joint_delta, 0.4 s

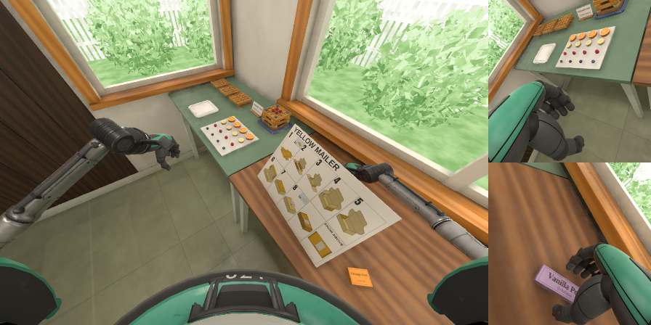R joints 17 49 -28 73 33 -41 33, 511 -455 808, -1 -1 -100, 95 -31 -1, 59, tips 15 9 125, 21 83 126, 4 84 125, -13 83 122, -28 85 109. L joints 15 53 -19 121 41 -73 29, 458 248 1009, 0 -1 -100, -99 14 0, 42, tips 15 -18 124, 21 -75 125, 4 -75 126, -12 -75 121, -28 -78 110. Torso joints 374. Base. Head 0 48. Camera 88 0 1429, 65 0 -76, 0 -100 0

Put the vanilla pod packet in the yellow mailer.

R502488497480492515498494t500505499i500496500m500496500r500497500l500498500 L500500500500500500500501t500500500m500500500r500499500l500500500 B500500500 E500500
